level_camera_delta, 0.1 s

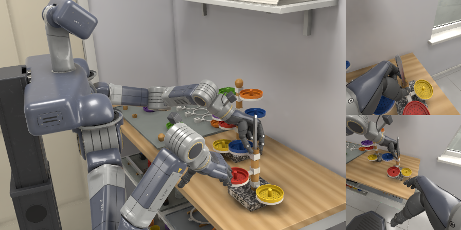R 38 559 921, -28 87 41, 90 8 43, 96, tips 15 -12 123, 21 106 124, 4 106 125, -13 107 122, -28 104 102. L 223 590 1141, 19 88 -43, -91 0 -42, 11, tips 15 -28 125, 16 -63 126, 6 -44 67, -10 -41 59, -21 -41 54. Base. Camera 1631, -3 37 93, 100 7 0

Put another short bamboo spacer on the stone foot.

R500500500t500500500 L500502500500500500489t501492498i501507498m500500500r500500500l500500500 B500500500
